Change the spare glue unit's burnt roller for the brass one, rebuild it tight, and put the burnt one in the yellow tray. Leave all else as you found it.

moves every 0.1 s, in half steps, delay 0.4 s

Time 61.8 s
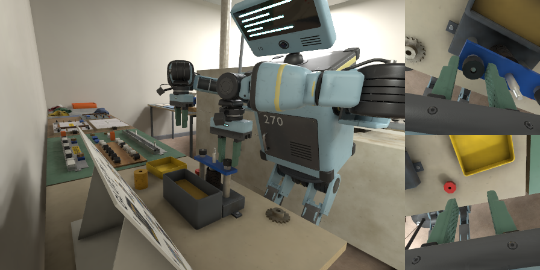C515 R483545460500600500441500581039e483497536 L525558389500600500451500587036e588504345

L500500500499590502500
L500500500500542500500
hold
hold
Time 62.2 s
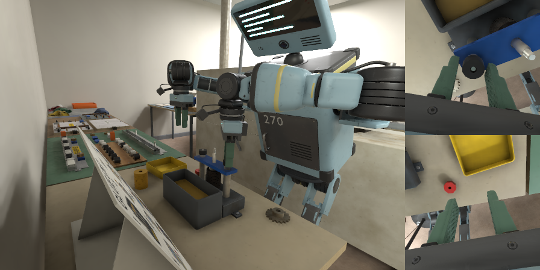C515 R483545460500600500441500581039e483497536 L525558390500600500526500597036e588505346

L500500500500498500480
hold
hold
hold
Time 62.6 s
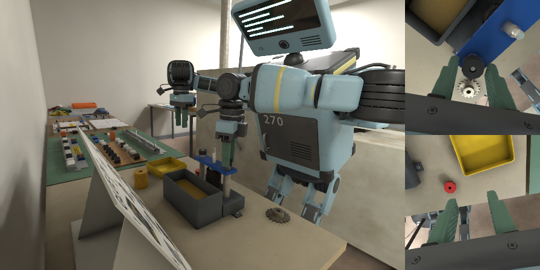C515 R483545460500600500441500581039e483497536 L525558390500600500543499590036e588506346

hold
L500500500500470500500e500490500
L500500500500422500500
L500500500501392498500
L500500500501382498500
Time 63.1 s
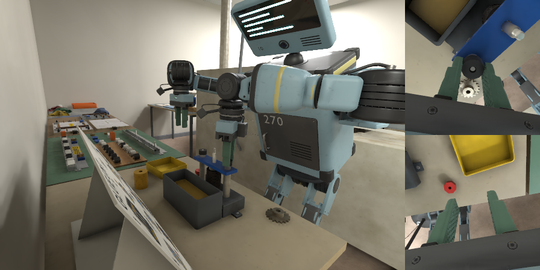C515 R483545460500600500441500581039e483497536 L525558390500600500542499591027e588506346

L500500500503380500500
L501500498503380500500e503492500
L501500498504382498500
L501500498506382499500
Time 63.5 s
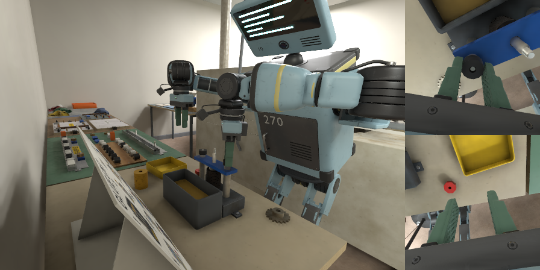C515 R483544460500600500441500581039e483498536 L525558390500600500485500599027e588504346

L501500498504380501500
L501500498503380500500e504490498
L502500497503380500500
L502500497503380500500
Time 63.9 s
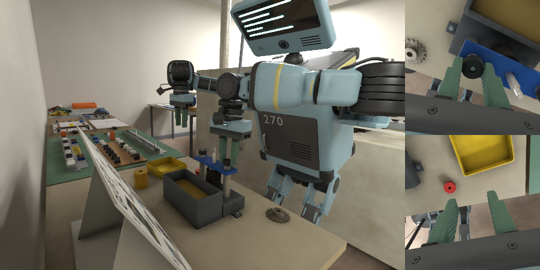C515 R483545460500600500441500581039e483497536 L525558390501600499414501551027e588503346

L502500497503380500500
L502500497501380498500
L504500498502380497500e502486501
L504500498504382498500
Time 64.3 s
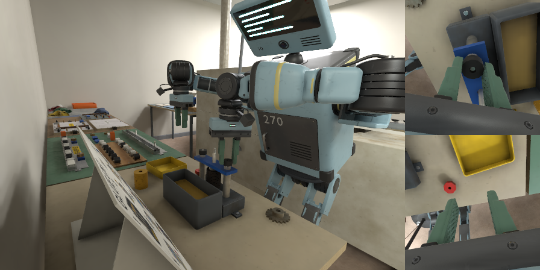C515 R483545460500600500441500581039e483497536 L525558390500600500406500465027e588501346

L504500498504382498500
L504500498504380498500
L506500499504380498500
L504500501504380498500e502486501
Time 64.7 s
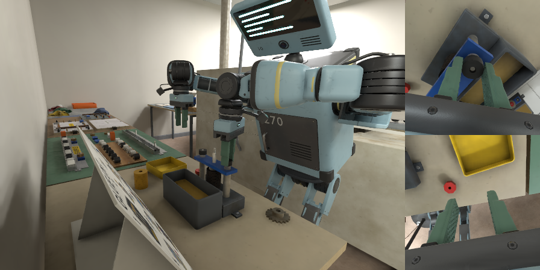C515 R483544460500600500441500581039e483497536 L524558390499600500468499405027e588499346

L504500501506382499500
L504498501506382499500
L504498501506380499500
L503498502506380499500e504484501
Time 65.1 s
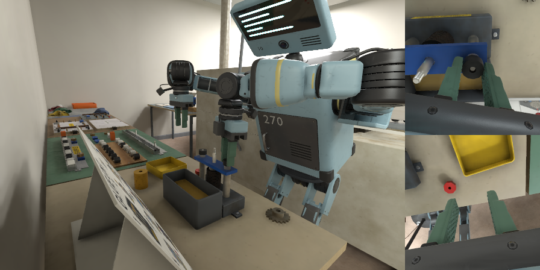C515 R483545460500600500441500581039e483497536 L524558389500600499553499415027e588497347

L502498501504382501500
L502498501503382500510
L502498501503410500509
L502500501503458500500
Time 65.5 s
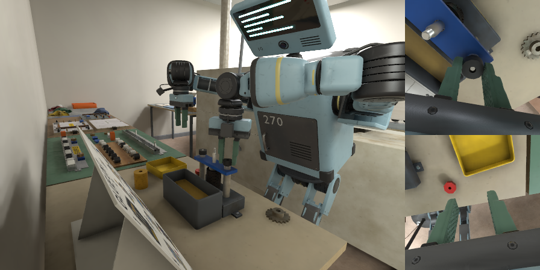C515 R483545460500600500441500581039e483497536 L525558389500600499599500488027e588494347

L500500500
L500500500500500500500
L500500500499532502500
L500500500497578500500
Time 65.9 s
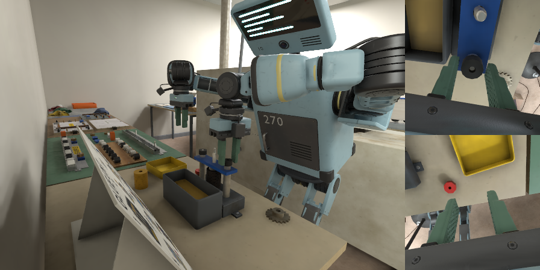C515 R483545460500600500441500581039e483497536 L525558390500600500582500557036e589493347

L500500500497608500500
L500500500499616502500
L500502500499616502500e502508497
L500500500497618500500
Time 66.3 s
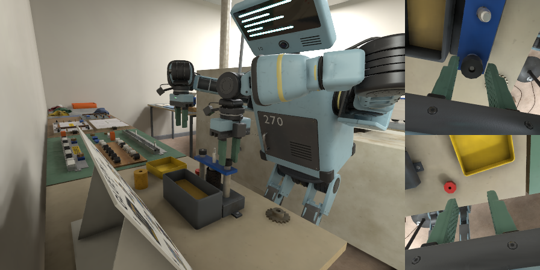C515 R483545460500600500441500581039e483497536 L525558390500600500594500534036e589494347

L500500500497618500500
L500502500499616502500
L500500500499616502500
L500498500497618500500
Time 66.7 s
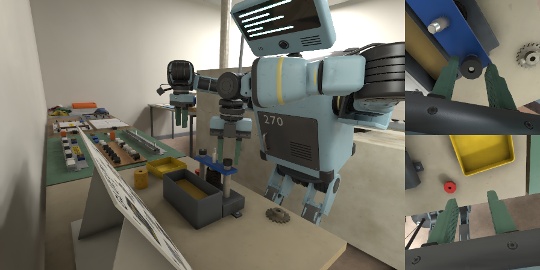C515 R483544460500600500441500581039e483497536 L525558390500600500592500460036e588496347

L500500500497618500500e501504498
L500502500499618502500
L500500500499616502500
L500500500499616502500
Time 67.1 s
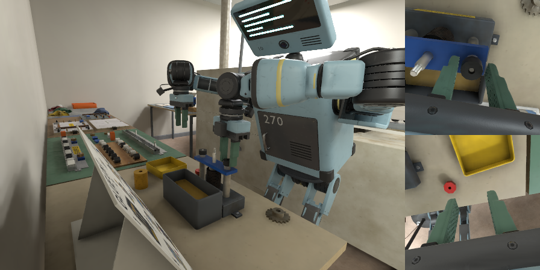C515 R483545460500600500441500581039e483497536 L525558390501600500517500401036e588499346

L500500500499618502500
L500500500497618500500e500502500
L500500500497616500500
L500500500499616502500
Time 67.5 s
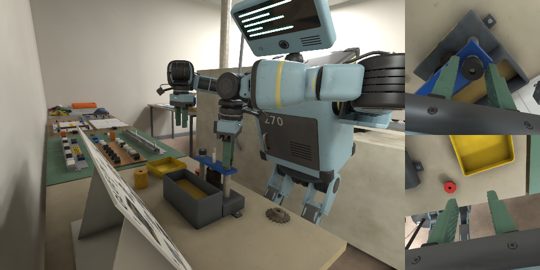C515 R483545460500600500441500581039e483497536 L525558390500600500445500417036e588501346

L500500500499618502500
L500500500499618502500
L500500500497618500500e500502500
L500500500497616500500
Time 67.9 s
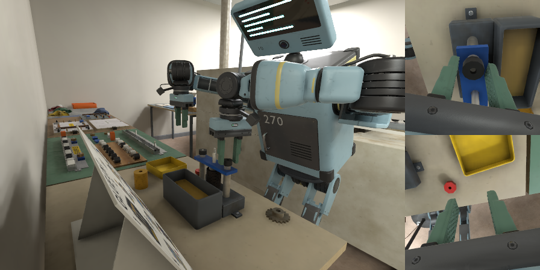C515 R483545460500600500441500581039e483497536 L525558390500600500400500500036e588502346

L500500500499616502500
L500502500499616502480
L498500499499588502500
L500500500500540500500
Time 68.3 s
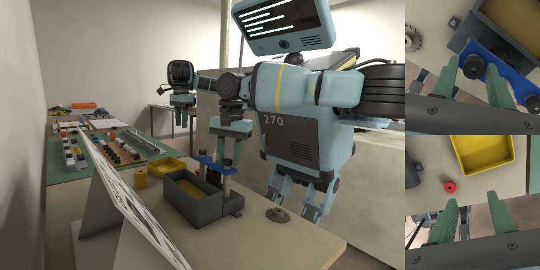C515 R483544460500600500441500581039e483497536 L525557390500600500436500577036e588503346

L501500498498510499500
L501500498498500499500
L501500498500468500500e500490500
L501498498500422500500
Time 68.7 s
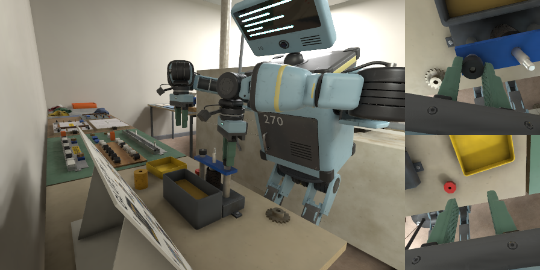C515 R483545460500600500441500581039e483497536 L525558390500600501491499600026e588505346

L501498498501392498500
L501498498503382500500
L501498498503380500500
L501498498503380500500e503490500
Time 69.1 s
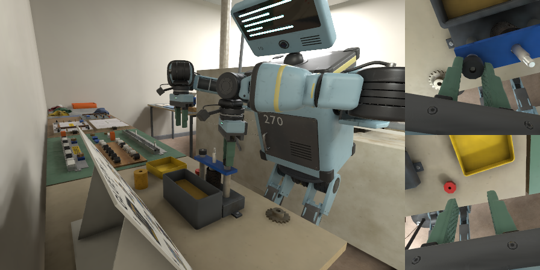C515 R483545460500600500441500581039e483498536 L525558390500600500476500597026e588504346

L501498498503380500500
L501498498503380500500
L501498498503382500500
L502498497501382498500e502486501
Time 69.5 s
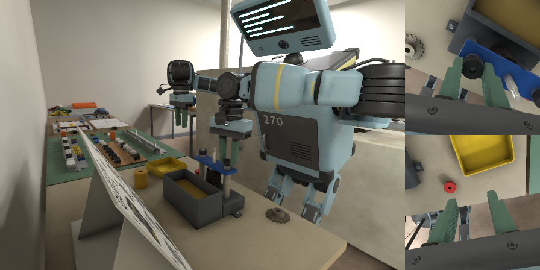C515 R483545460500600500441500581039e483497536 L525558390500600500411500545026e588503346

L502496497502380497500
L504496498502380497500
L503496500501380498500
L503496500503380500500e503486500
